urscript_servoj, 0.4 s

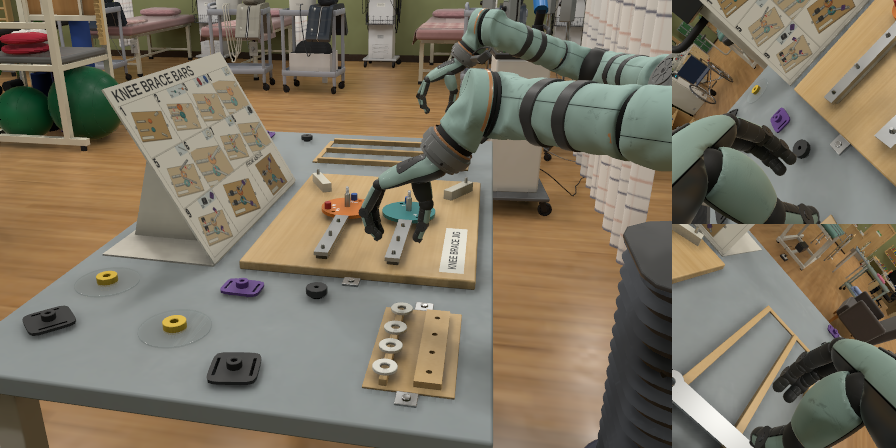R joints 50 83 -11 104 99 -93 57, 581 -392 120, 0 0 -100, 100 0 0, 34, tips 12 16 104, 18 62 105, 3 63 105. L joints 95 93 -71 116 91 -71 74, 578 305 104, 3 0 -100, -100 0 -3, 38, tips 12 -14 105, 20 -64 105, 6 -65 106. Torso joints 118. Base. Camera 482 1092 432, 21 -90 -37, -98 -22 -1
servoj([0.8714, 1.4408, -0.1846, 1.8065, 1.7335, -1.6262, 1.0024]) # right
rq_move(148) # right
set_thumb([0.012, 0.016, 0.104]) # right
set_index([0.018, 0.062, 0.105]) # right
set_middle([0.003, 0.063, 0.105]) # right
servoj([1.6499, 1.6188, -1.2400, 2.0217, 1.5822, -1.2344, 1.2966]) # left
rq_move(135) # left
set_thumb([0.012, -0.014, 0.105]) # left
set_index([0.020, -0.064, 0.105]) # left
set_middle([0.006, -0.065, 0.106]) # left
set_torso([0.118])
set_base([0.000, 0.000, 0.0000])

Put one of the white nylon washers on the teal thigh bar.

servoj([0.8737, 1.4393, -0.1867, 1.8050, 1.7325, -1.6278, 1.0025]) # right
rq_move(147) # right
servoj([1.5054, 1.7204, -1.2625, 2.0486, 1.4533, -1.0374, 1.2185]) # left
rq_move(134) # left
set_base([0.000, 0.000, -0.0004])
